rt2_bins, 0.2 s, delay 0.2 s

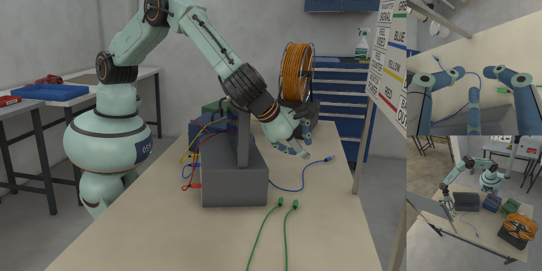R 638 -249 175, 55 43 -71, -46 -56 -69, 32, tips 0 -24 147, 21 12 146, -21 12 146. Base. Camera 601 -1062 493, -25 91 -34, 96 27 0

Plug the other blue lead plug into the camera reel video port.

0 139 164 123 130 130 132 197 128 128 128 128 128 128 128 128 128 128 128 128
